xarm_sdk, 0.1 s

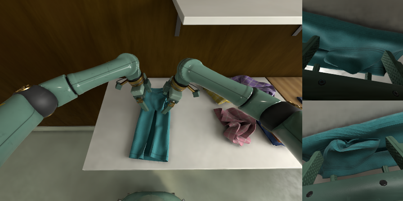R 542 -66 798, 4 34 -94, -99 11 0, 108. L 555 17 800, -4 -33 -94, 99 -11 0, 108. Base. Head 0 52. Camera 186 0 1264, 61 0 -79, 0 -100 0
right.set_servo_cartesian([541.5, -66.0, 798.0, 179.8, 19.7, -96.5])
right.set_gripper_position(836)
left.set_servo_cartesian([554.7, 17.4, 799.5, 179.9, 19.3, 83.6])
left.set_gripper_position(837)
base.move(0.0, 0.0, 0.0)
head.move(0.1, 52.1)

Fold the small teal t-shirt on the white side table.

right.set_servo_cartesian([542.1, -66.0, 791.4, 179.9, 19.7, -96.5])
left.set_servo_cartesian([554.3, 17.4, 791.9, 179.9, 19.3, 83.6])
base.move(0.0, -0.1, 0.0)
